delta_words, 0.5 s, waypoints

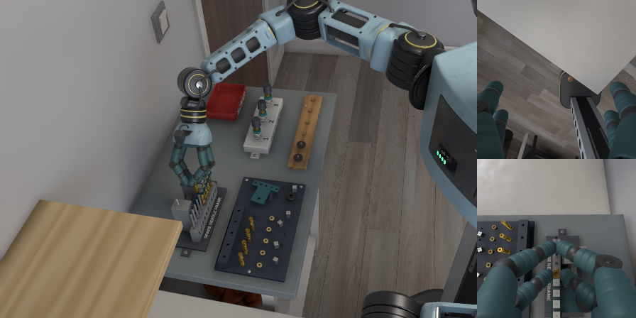R -212 903 792, -14 82 -55, -97 0 25, 0, tips 19 -7 130, 19 7 130, -19 11 131, -19 -11 131. L 103 787 253, 0 100 0, -35 0 94, 112, tips 19 66 131, 19 -66 131, -19 -66 131, -19 66 131. Base. Camera 1072, -8 73 68, 99 11 0

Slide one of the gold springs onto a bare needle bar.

R right 1 down 48 away 1 tipaway 0t500502499i500497499m500496499r500504499 L right 0 tipaway 0 B500500500
